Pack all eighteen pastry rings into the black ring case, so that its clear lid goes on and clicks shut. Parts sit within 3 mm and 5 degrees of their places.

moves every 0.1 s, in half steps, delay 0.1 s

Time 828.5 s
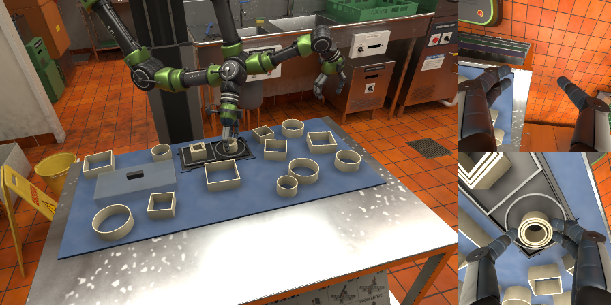C536 R492642463498600499527501596052t500465646i512534647m488534647e417594512 L595630527500600500595500531073t500546645i512455647m488455647e501603548

hold
hold
hold
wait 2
R496488501
R496466501
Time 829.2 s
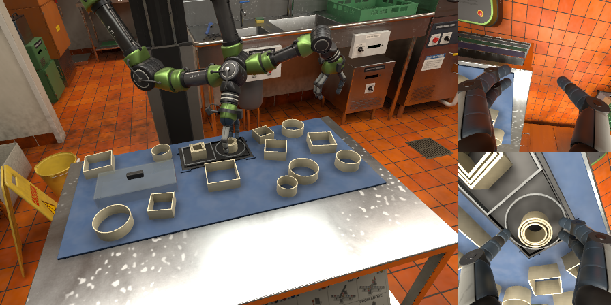C536 R492642463498600499527501596075t500453646i512545647m488546647e417594512 L595630527500600500595500531073t500546645i512455647m488455647e501603548

R502452506500496500500
R514450510500490500500
R532464521500476500500
R558478533500462500500
R582490548501444497500
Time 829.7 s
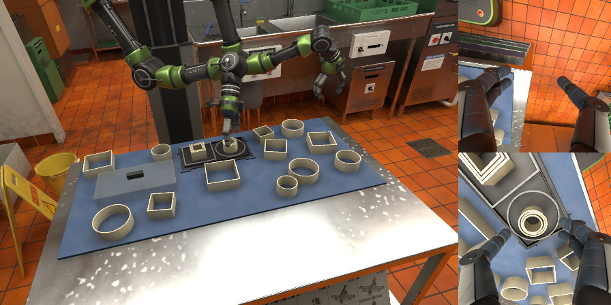C536 R494634464498600499522501598076t500453646i512545647m488546647e419593512 L595630527500600500595500531073t500546645i512455647m488455647e501603548

R601496560501432497500
R609500564501426497500
R604506562501430497500
R587510550501440497500
R562512538501456497500
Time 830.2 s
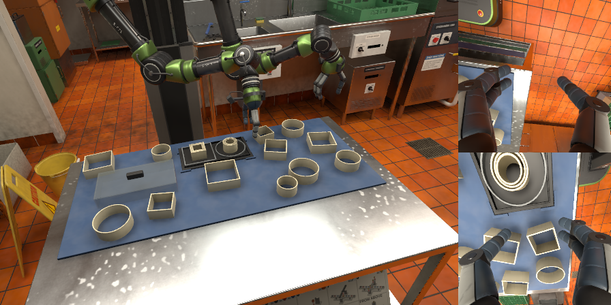C536 R514633475499600499477500597076t500453646i512545647m488546647e428588514 L595630527500600500595500531073t500546645i512455647m488455647e501603548

R536510524501472497500
R517506513
hold
hold
hold
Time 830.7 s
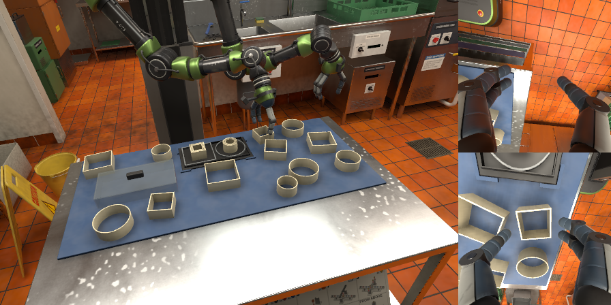C536 R523636480499600500457500590076t500453646i512545647m488546647e432586515 L595630527500600500595500531073t500546645i512455647m488455647e501603548

R496498501
R496500501t500504500i500496500m500496500
R496516501t500505500i500495500m500495500
R496532501t500505500i500495500m500495500
R496540501t500505500i500495500m500495500
R496534501t500505500i500495500m500495500
R499522503t500505500i500495500m500495500
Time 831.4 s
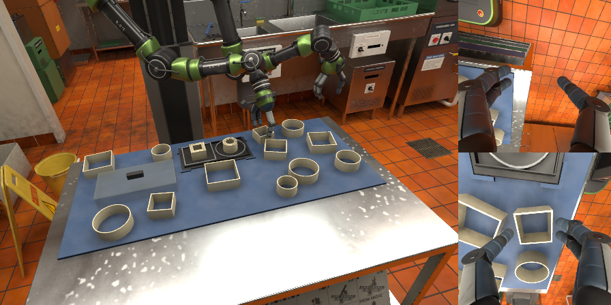C536 R523640480499600500457500590065t500458646i512540647m488541647e431586515 L595630527500600500595500531073t500546645i512455647m488455647e501603548

R499512503t500505500i500495500m500495500
Rt500505500i500495500m500495500
Rt500502500i500499500m500499500
Rt500505499i500497499m500497499
Rt500506499i500496500m500496500
Ri500495500
Rm500495500
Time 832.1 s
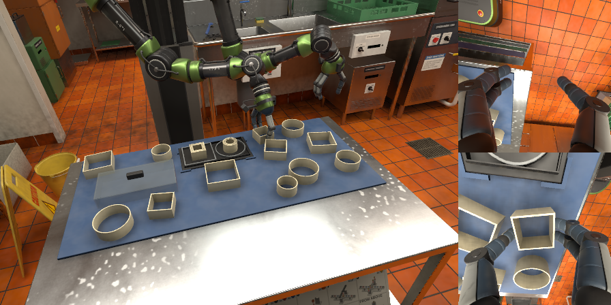C536 R523643480500600500457500590056t500463645i512537646m488537647e431586515 L595630527500600500595500531073t500546645i512455647m488455647e501603548

R496500501
hold
R496492501 L494498494500502500500
R498478501 L486498477500508500500
R490458497 L468500443500518500500
R477438493499502498500 L448502404499530498500
R447432480500506500500 L429504362499542498500
R412438467500510500500 L412504329500554500500
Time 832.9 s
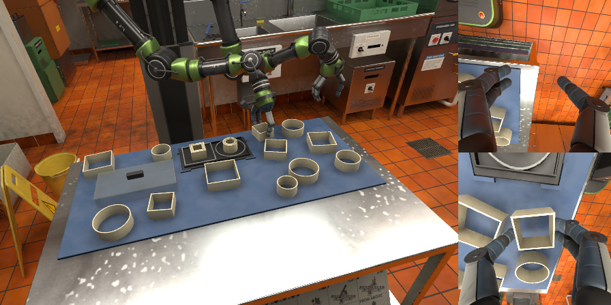C536 R521636479500600500458500591056t500463645i512536647m488536647e429588515 L589630516500600500598500520073t500546645i512455647m488455647e498603547

R376456452500512500500 L400506308500560500500
R348476440501514502500 L395508299498564501500
R329490434501516502500 L394508297498564501500
R322496430501516502500 L394508297498564501500
R327498433501516502500 L396506297498564501500
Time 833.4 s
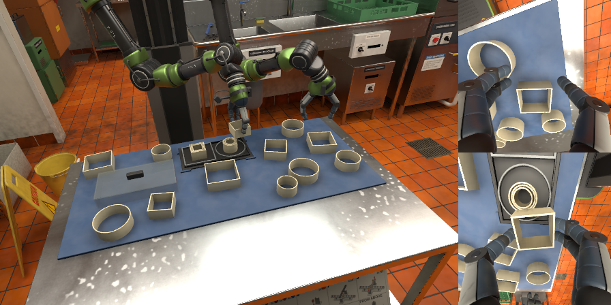C536 R497629469500600500465500594056t500463645i512536647m488536647e413596515 L571632481501600501598500482073t500546645i512455647m488455647e496603542

R341500438499514503500 L396508295496564501500
R371500449499512503500 L396506295497564503500
R405504465499510503500 L396508295499564503500
R442502478 L399506304498560501500
L409504320496556501500
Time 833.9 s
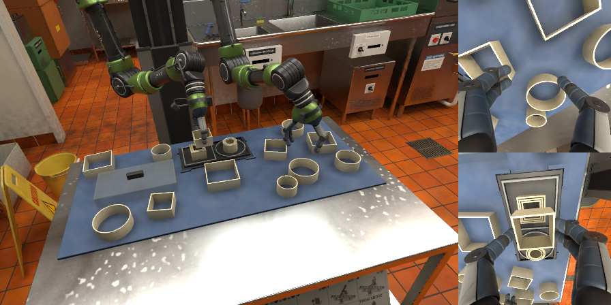C536 R467629457500600500475500597056t500463645i512536647m488536647e394602518 L550634438500600501580501440073t500546645i512455647m488455647e499598524

L425504355496546501500
R496500501 L445504394496534501500
L466502438498520501500
L483500470498510501500
hold
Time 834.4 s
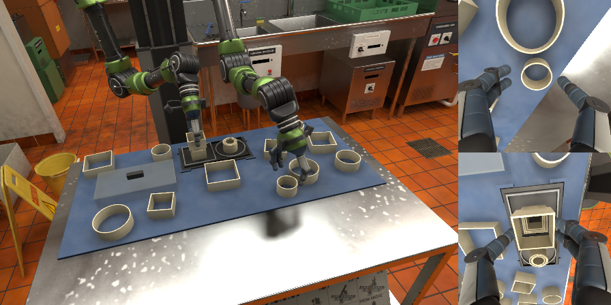C536 R463629456499600500476500597056t500463645i512536647m488536647e392603518 L534635409500600501557501418073t500546645i512455647m488455647e499589506

hold
hold
hold
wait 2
L501498502
hold
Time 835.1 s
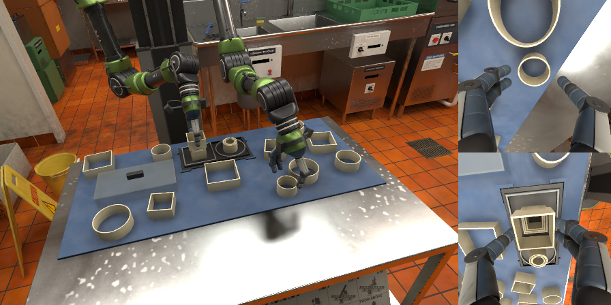C536 R463629456499600500476500597056t500463645i512536647m488536647e392603518 L534635408500600500556500417073t500546645i512455647m488455647e499589505

hold
L499498503
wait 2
R499506503 L497516503t500495500i500505500m500505500
R499512503503500501500 L497532503
R499518503 L497542503t500495500i500505500m500505500
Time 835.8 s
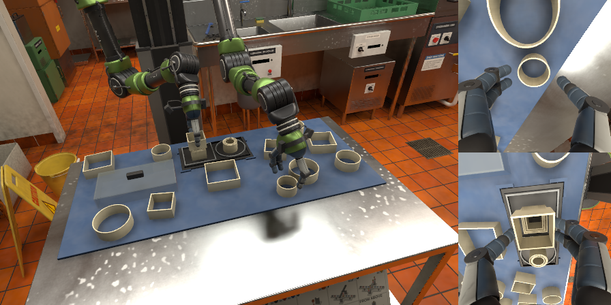C536 R463630456499600500476500597056t500463645i512536647m488536647e392603518 L534637408500600500556500417069t500543645i512457647m488457647e499589505

R500522500 L498536501t500495500i500505500m500505500
R498528501 L498524501t500495500i500505500m500505500
R498536501 L498514501t500495500i500505500m500505500
R497540503 Lt500495500i500505500m500505500
R498538501 Lt500499500i500505500m500501500
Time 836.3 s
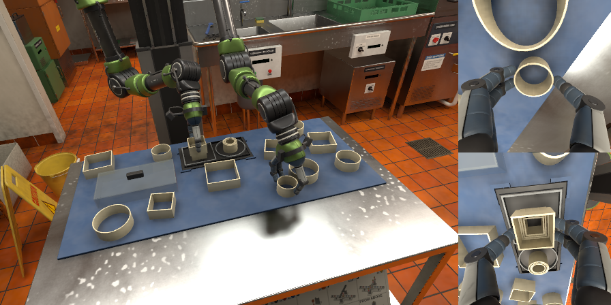C536 R463637456498600501476498597056t500463645i512536647m488536647e391603519 L534643408500600500556501417055t500536645i512464647m488464647e499589505

R498530501 Lt500498500i500502500m500502500
R498520501 Lt500494499i500503499m500504499
hold
R499504503 Li500504499m500504499
hold
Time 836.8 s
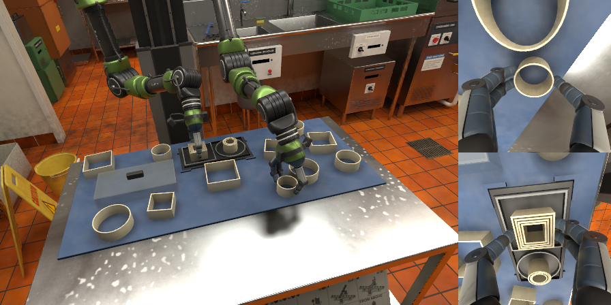C536 R463641456498600501476498597056t500463645i512536647m488536647e390603519 L534643408500600500556500417054t500536645i512465646m488464646e499589505

Lm500505500
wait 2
Rt500503500i500497500m500498500 L499482503
Rt500501500i500499500m500499500 L497466503
Rt500498500i500502500m500502500 L489444512
R498496501t500497500i500503500m500503500 L479434526
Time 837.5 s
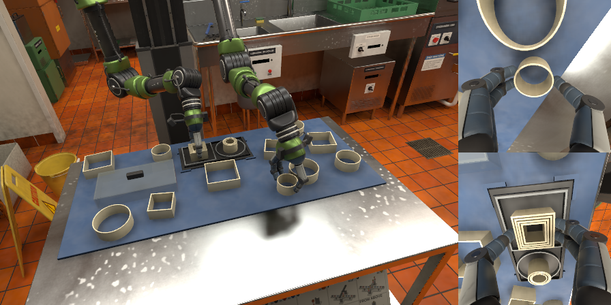C536 R463641456498600501476498597057t500463646i512537647m488537647e390603520 L534640408500600500556500417054t500536645i512465646m488464647e499589505

R498478501t500496500i500504500m500504500 L459434552
R496458501t500492500i500508500m500508500 L440444578
R488458502t500490500i500510500m500510500 L419466604
R473470503 L406482619
R446488504t500495500 L398494628
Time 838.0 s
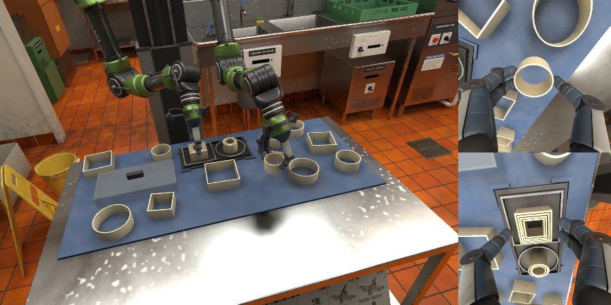C536 R462636456499600501476499597078t500452646i512547647m488547647e390603519 L522629424500600500556500417054t500536645i512465646m488464647e492597520

R421496504499500498500 L397498631
R396498506 L396500633
R382498507497500499500 L397500631
R382498507 L404500622
R392500505 L417500609
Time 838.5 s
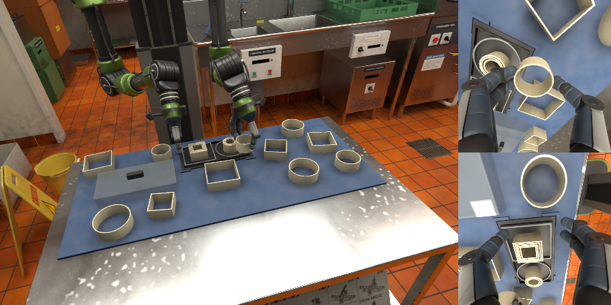C536 R444635457500600501476499597082t500450646i512549647m488549647e379604526 L503629448500600500556500417054t500536645i512465646m488464647e486603541

R419502505 L438502583
R446504502500500500500 L458504557
R471502502 L479504531
L490504514
hold
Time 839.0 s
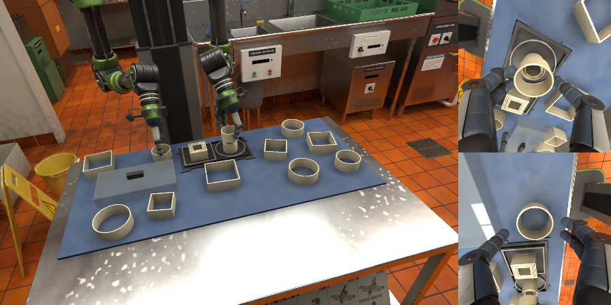C536 R430635457500600500476500597082t500450646i512549647m488549647e370604535 L492629463500600500556500417054t500536645i512465646m488464647e484604557

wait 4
R501500502
hold
hold
R501500502
hold
hold
R501516502t500505500i500496500m500496500 L501506502499500503500
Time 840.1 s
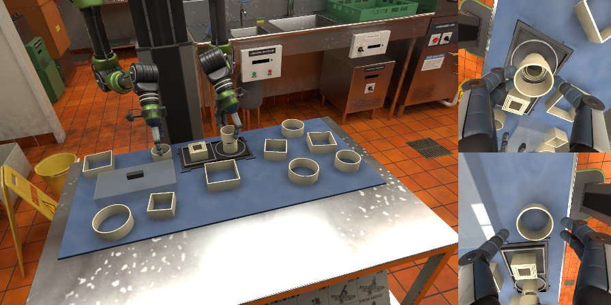C536 R430636457500600500476500597082t500450646i512549647m488549647e370604535 L492630463500600500556500417054t500536645i512465646m488464647e484604558

R501532502 L501512502
R501542502t500505500i500496500m500496500 L501520502499500503500
R501538502t500505500i500496500m500495500 L499522503
R499526503t500505500i500496500m500495500 L499530503
R499516503t500505500i500496500m500495500 L499536503
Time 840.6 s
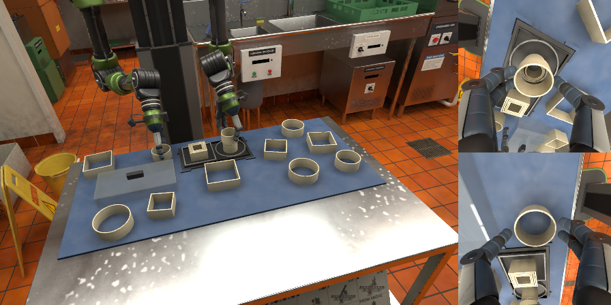C536 R431641457500600500476499597072t500455646i512545647m488544647e369604536 L492632463499600500556501417054t500536645i512465646m488464647e484604559

Rt500505500i500495500m500495500 L499540503
Rt500505500i500495500m500495500 L499538503
Rt500501500i500500499m500500499 L499530503
Rt500503499i500498499m500497499 L500520500
Rt500506499i500496499m500496499 L501510502
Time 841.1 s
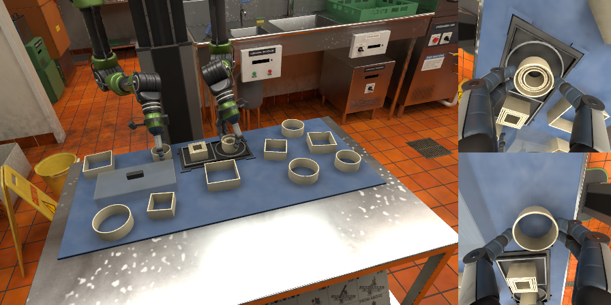C536 R431643457500600500476500597063t500460646i512541647m488540647e369604537 L492640463498600500556501417054t500536645i512465646m488464647e484604561

hold
Ri500495500m500495500
hold
hold
R499490503t500506500 Lt500496499i500503500m500504499
R499484503 Lt500499500i500501500m500501500
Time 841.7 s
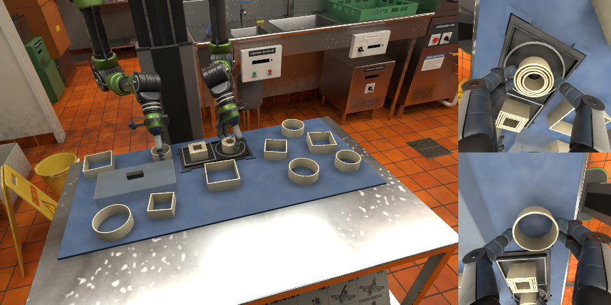C536 R431643457500600500476500597062t500461645i512540646m488540646e369604537 L492642463498600500556501417054t500536645i512465646m488464647e484604562

R501476502 Lt500501500i500499500m500499500
R501474502 L499496503t500502500i500498500m500498500
R507470502 L499478503t500503500i500496500m500496500
R514466504 L503458501t500504500i500495500m500495500
R520462504 L516448497500498500500t500512500i500488500m500489500
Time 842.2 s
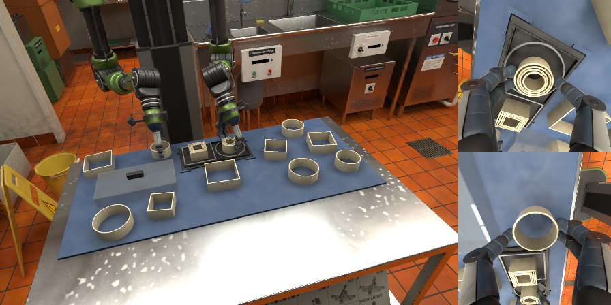C536 R431639457500600500476500597062t500461646i512541646m488540646e370604536 L492641463498600500556501417058t500538645i512463646m488462647e484604562

R528460503 L535454490500496500500t500515500i500486500m500486500
R560460507 L571470480500492500500
R599460510 L609486471500488500500
R641470515 L647496460500484500500
R666484517 L672500454499482498500
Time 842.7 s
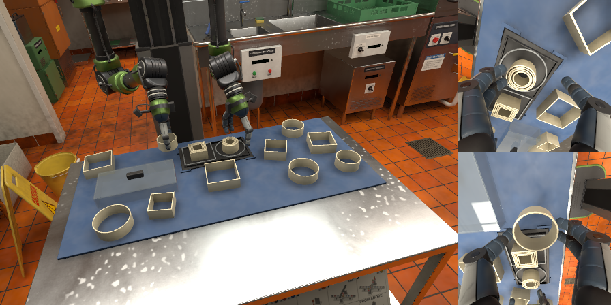C536 R440631458500600500476500597062t500461646i512541646m488540646e375604529 L502633460498600500559501419088t500553645i512448647m488448647e484604556

R679494521 L685498449499482498500
R680496520500500500500 L690498449501480497500
R668496521 L690496450499480498500
R648498517 L690496449499480496500
R611500515 L690496449499480496500
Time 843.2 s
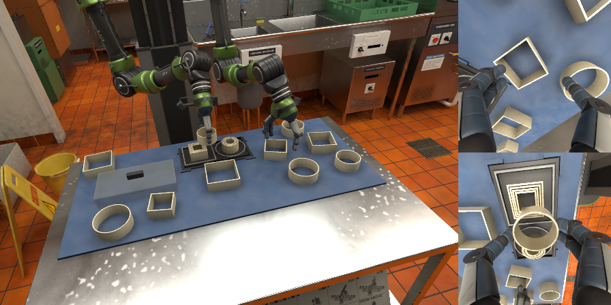C536 R476630461499600500476499597062t500461646i512541646m488540646e400601516 L539633449498600500569502428089t500554645i512447646m488447647e493602536

R573502511 L685498449501480496500
R538500506499500498500 L672500453501482496500
L653504458499484496500
L614508469499488496500
L577510478499492496500
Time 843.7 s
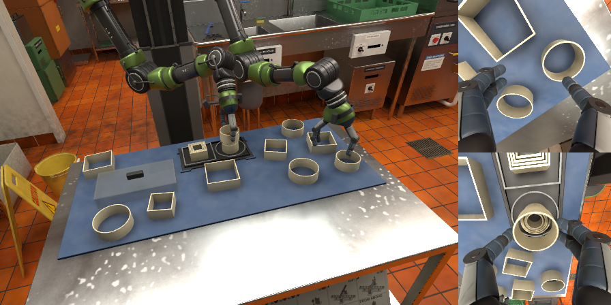C536 R492630463499600500476500597062t500461646i512541646m488540646e412596513 L577634438499600501578501438090t500554645i512447646m488447647e512592517

L538508489
hold
hold
hold
hold
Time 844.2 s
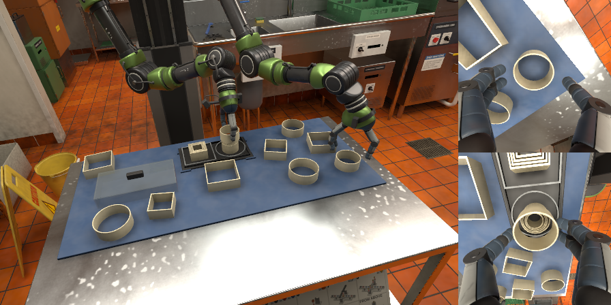C536 R492630463499600500476500597062t500461646i512541646m488540646e412597513 L588636435500600500581500441090t500554645i512447646m488447647e519587512

hold
hold
R496498501 L496496499
hold
hold
hold
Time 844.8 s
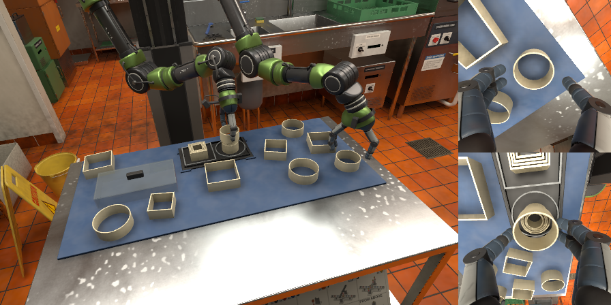C536 R492630463499600500476500597062t500461646i512541646m488540646e411597513 L587635435500600500581500441090t500554645i512447646m488447647e518587512

hold
R496506501 L496516501t500494500i500505500m500505500
R497514503 L496532501
R497520503499500498500 L497542503t500494500i500505500
R498522501 L497536503t500494500i500505500m500505500
R498528501 L497524503t500494500i500505500m500505500
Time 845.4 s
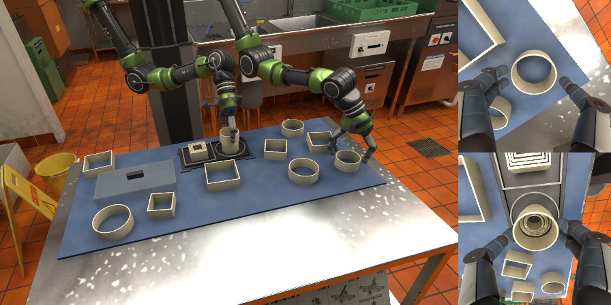C536 R492632463500600500476500597062t500461646i512541646m488540646e411597513 L587640435500600500581500441079t500548645i512452646m488452647e518587512

R498536501 L497514503t500494500i500505500m500505500
R498540501 Lt500495500i500505500m500505500
R498538501 Lt500499500i500501500m500500499
R496530501 Lt500496500i500503500m500502500
R496520501 L498500501t500493500i500504500m500504500
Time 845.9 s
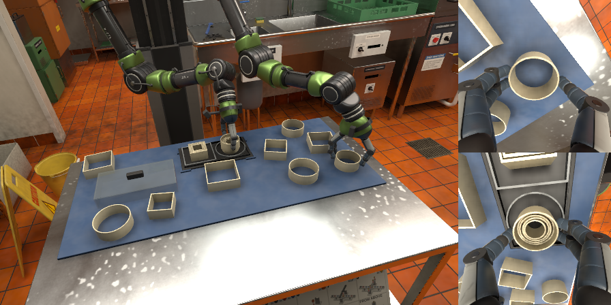C536 R492640463500600500476500597062t500461646i512541646m488540646e409597514 L587643435500600500581500441071t500544645i512456646m488455646e518588513

hold
Li500505500
R498500501 Lm500505500
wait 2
Rt500504499i500496500m500496500 L496484501
Rt500501500i500499500m500499500 L494466502
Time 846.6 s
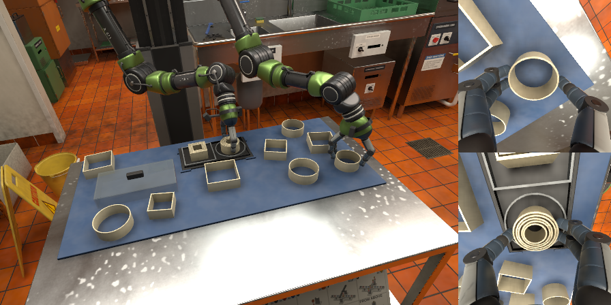C536 R492642463500600500476500597062t500461646i512541646m488540646e409598514 L587643435500600500581500441070t500543645i512456646m488456646e518588513

Rt500499500i500501500m500501500 L483444506
R498494501t500498500i500502500m500502500 L463432510
R496476501t500497500i500504500m500503500 L425432522
R496454499t500496500i500505500m500505500 L386442533
R488438489t500490500i500508500m500508500 L348464544
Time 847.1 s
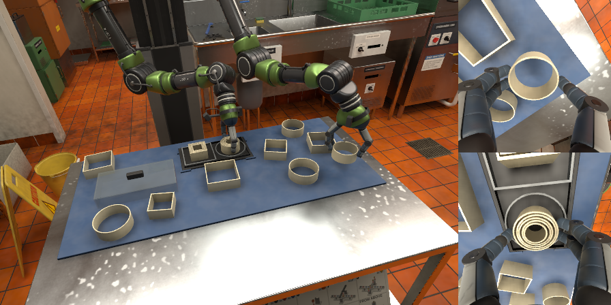C536 R492641462500600500476500597066t500459645i512543647m488542646e409598514 L582633436500600500581499441070t500543645i512456646m488456646e515590515

R478436472500502500500i500506500 L325482552
R455454437500506500500 L311494554
R435474404500508500500i500501500 L308498556
R413490371500510500500 L308498556
R400498350500512500500 L308500556
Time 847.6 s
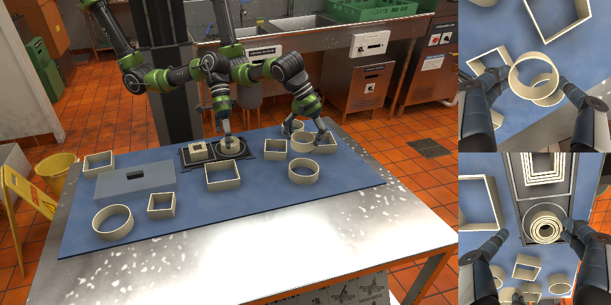C536 R486631454500600500478500598083t500449645i512550647m488549647e409597511 L548629446501600500581499441070t500543645i512456646m488456646e496600530

R392498340498512501500 L308500556
R388498335498512501500 L308500556
R388498335498512501500 L321498551
R389500337498512501500 L342500546
R397512349498512501500 L381502535
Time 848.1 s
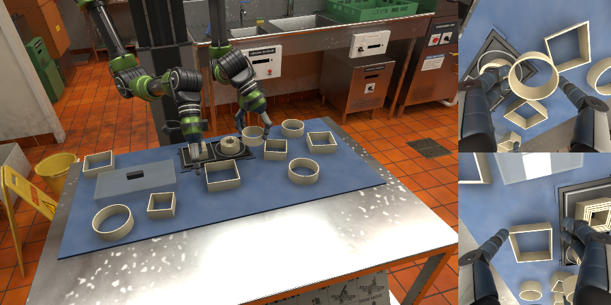C536 R465631421500600500486500599083t500449645i512550647m488549646e404596499 L509629458501600500581499441070t500543645i512456646m488456646e485604549

R410526366498510501500 L417504524
R431528399498508501500 L454504514501498502500
R453522431497506499500
R475510464
hold
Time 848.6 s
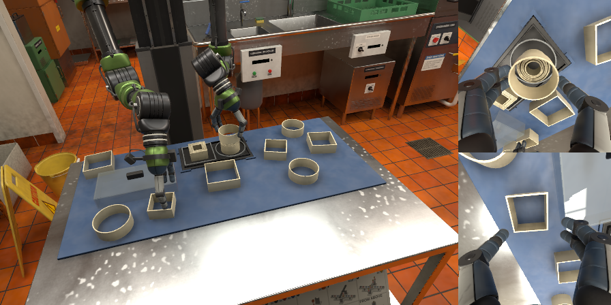C536 R447635395500600500493500600083t500449645i512550647m488549646e402591486 L492629462501600500581499441070t500543645i512456646m488456646e484604554

R497500499
R501500502500500500500
hold
hold
R499498503
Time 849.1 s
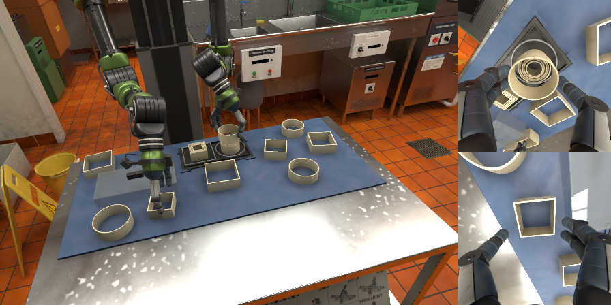C536 R446636393500600500494500600083t500449645i512550647m488549646e402590485 L492629463500600500581500442070t500543645i512456646m488456646e484604554

hold
hold
L501498504
hold
hold
L499500503
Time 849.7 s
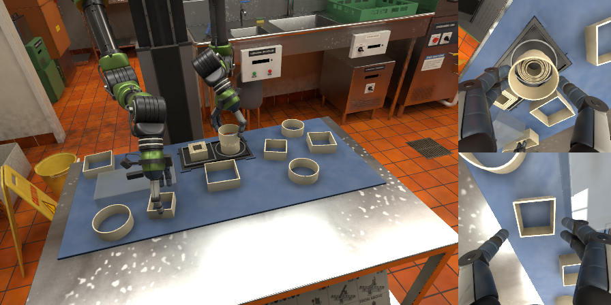C536 R446635393500600500494500600083t500449645i512550647m488549646e402590485 L492629463500600500581500441070t500543645i512456646m488456646e484604554

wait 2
R501514502t500505500i500495500m500495500 L499506503
R503530501 L500514500
R503540503t500505500i500495500m500495500 L500520500
R501536502t500505500i500495500m500495500 L500522500
R499526503t500505500i500495500m500495500 L499530503
